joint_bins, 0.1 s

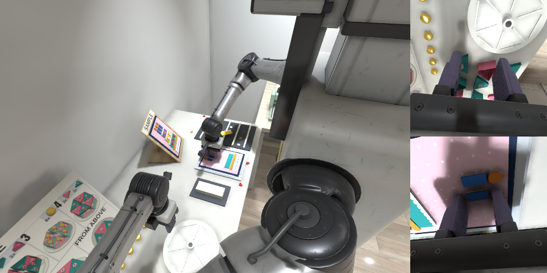R joints 71 51 -118 112 59 -57 -20, 379 -260 19, 0 0 -100, 100 7 0, 36. L joints 71 52 -92 133 69 -85 -4, 354 193 183, 0 0 -100, -100 -6 0, 44. Torso joints 587. Base. Camera 111 383 763, 32 -67 -67, -92 -40 -4

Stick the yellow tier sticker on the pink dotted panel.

128 128 128 128 128 128 128 108 128 128 128 128 128 128 128 120 128 128 128 128
